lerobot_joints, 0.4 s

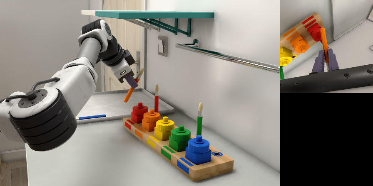R joints 60 94 -66 123 -97 71 -106, 745 86 173, 59 37 -72, -3 90 43, 12. Torso joints 594. Base. Camera 414 -840 402, 35 90 -26, 93 -36 1
{"j1.pos": 59.9, "j2.pos": 94.2, "j3.pos": -65.8, "j4.pos": 122.8, "j5.pos": -97.4, "j6.pos": 71.0, "j7.pos": -106.4, "grip.pos": 11, "t1.pos": 593.6, "forward.pos": 0.0, "left.pos": 0.0, "turn_left.pos": 0.0}

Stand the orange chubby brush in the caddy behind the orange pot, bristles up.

{"j1.pos": 59.5, "j2.pos": 95.3, "j3.pos": -70.9, "j4.pos": 112.9, "j5.pos": -106.4, "j6.pos": 62.7, "j7.pos": -138.4, "grip.pos": 6, "t1.pos": 593.5, "forward.pos": 0.0, "left.pos": 0.0, "turn_left.pos": 0.0}
